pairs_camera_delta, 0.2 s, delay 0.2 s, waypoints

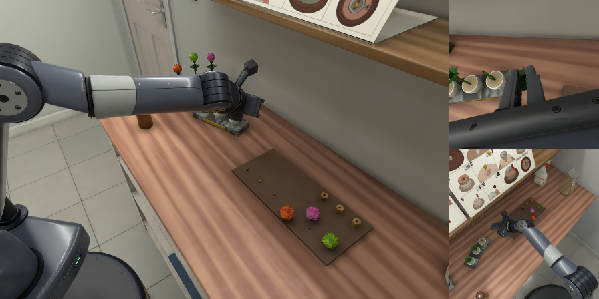R 75 -114 781, 44 1 90, 85 32 -42, 10. Base. Camera 568, -4 -75 -66

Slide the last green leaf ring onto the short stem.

position x=-42 y=-48 z=+56 rotation rx=+0.1 ry=-0.2 rz=+0.1 grip=-2 | base forward=+0 left=+0 turn_left=+0.0
